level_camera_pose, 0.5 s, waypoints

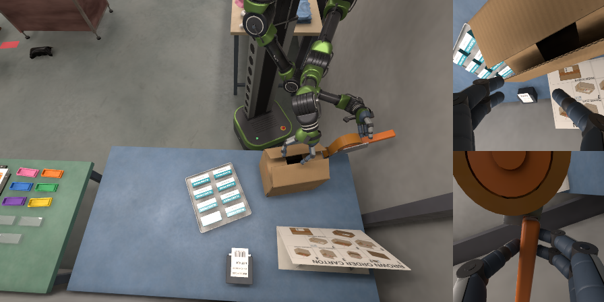R 649 868 464, 2 7 -100, 24 97 7, 16, tips 0 -17 144, 12 19 147, -12 14 145. L 264 802 342, -27 89 -38, 88 6 -48, 65, tips 0 41 146, 12 -41 147, -12 -40 147. Base. Camera 1910, -2 91 42, 100 3 0
R662717366502507400524597507016t500500500i500500500m500500500 L566700336473589462588506452065t500500500i500500500m500500500 B500500500

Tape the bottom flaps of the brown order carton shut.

R660717368498508400527596507002t500520491i500477491m500484493 L567700335472588462587506451065
